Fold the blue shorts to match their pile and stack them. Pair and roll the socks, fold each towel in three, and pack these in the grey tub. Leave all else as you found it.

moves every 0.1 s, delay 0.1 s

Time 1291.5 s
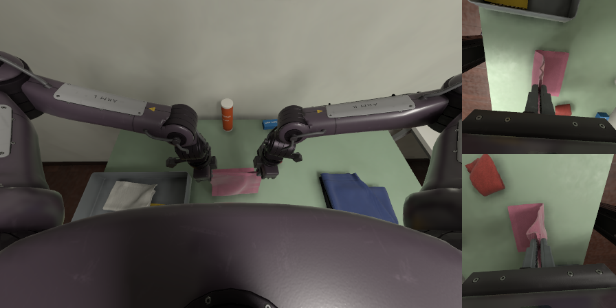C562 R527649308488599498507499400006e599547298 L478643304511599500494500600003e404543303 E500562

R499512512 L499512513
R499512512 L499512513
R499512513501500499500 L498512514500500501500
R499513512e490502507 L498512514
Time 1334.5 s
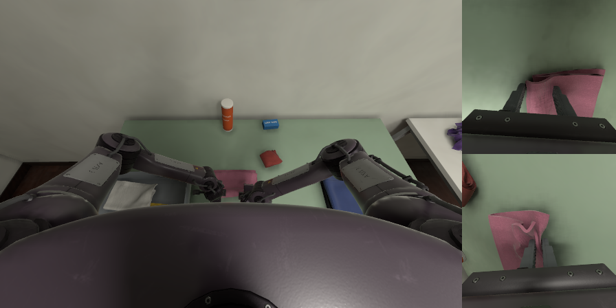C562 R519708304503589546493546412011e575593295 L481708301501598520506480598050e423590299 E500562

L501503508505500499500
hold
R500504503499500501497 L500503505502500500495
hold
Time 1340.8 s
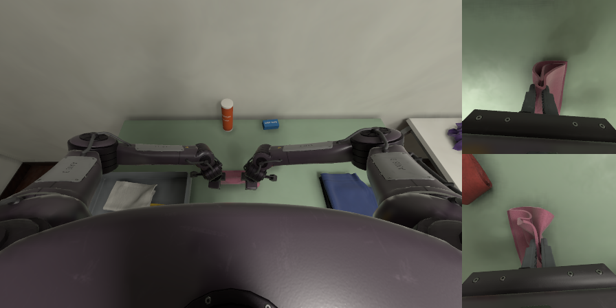C562 R520691312497599514494514401007e587582296 L482690312504599513507486599011e412586295 E500562

hold
R500496501498500500500 L500495502498500500500
R500491504497500500500 L500490505497500500500
R500486507496500501500 L500486508496500499500
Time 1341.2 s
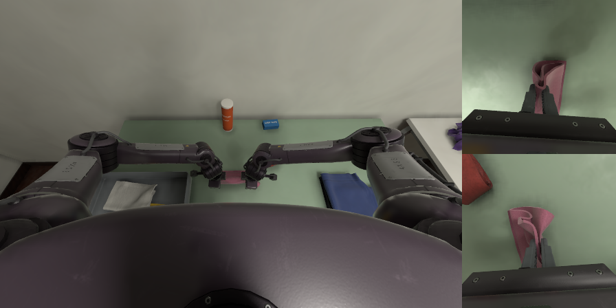C562 R520689313497599512493512401007e587581296 L482688314505599511507489599010e412585296 E500562

R501483507495500501500 L499484509495500499500
R501481508495500501500e501487506 L499482510495500500500e503489508
R501481507495500501500 L500481509495500500500e503488509
R501481506495500501500 L501481507495500499500
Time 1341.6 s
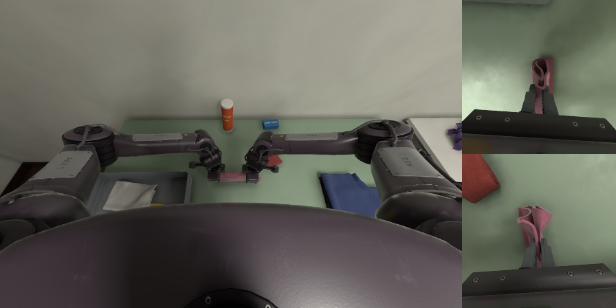C562 R520681316495600505493504400007e588576298 L482681318506600504507496600010e413581299 E500562

R501481505496500502500 L500481505496500499500
R501480503 L500480504498500499500
R500480501498500501500 L500480502498500499500
R500480500 L499480501
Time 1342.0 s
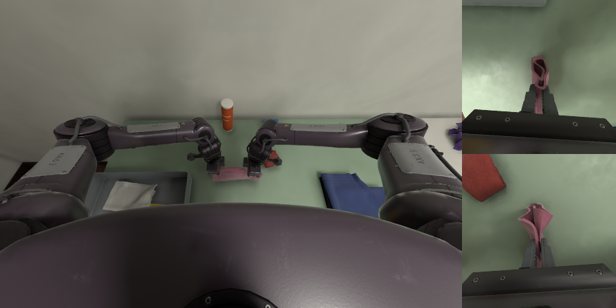C562 R521672318493600500493500400007e590572299 L482672320507600499507500600010e411577300 E500562

R500480500499500501500 L499480501499500499500
R500479500499500501500 L500480501
R500480500499500501500 L500479501499500499500
R500479500 L500479500
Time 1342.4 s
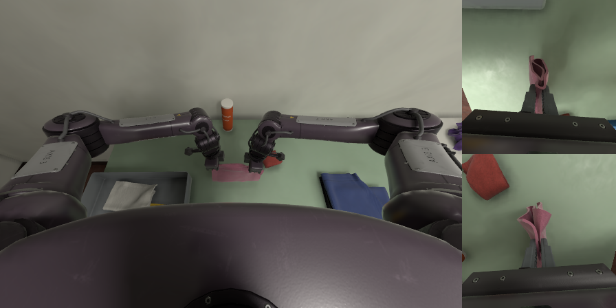C562 R521664319492600499493499400007e593569298 L482663321508600498506501600010e409573300 E500562

R501479499499500501500e503488502 L500479500500500499500e498483505
R500479499 L499479500500500499500e497478506
R500478499500500501500 L500478500500500498500e497478505
R500478499501500502500 L500478499e497480504
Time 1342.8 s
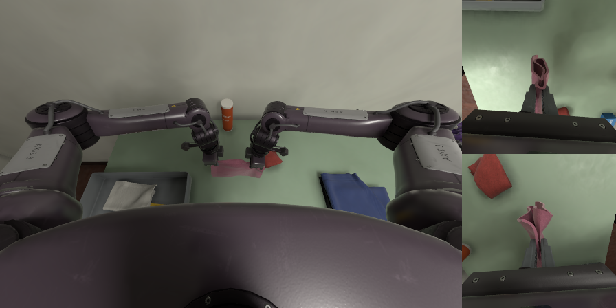C562 R521654319490599499493498400007e595564299 L482654322510599498506501600010e407565302 E500562

R500479499 L499479499500500499500e498483503
R500483499501500501500 L499483499501500499500
R500488499 L499488498
R500494499 L500494499
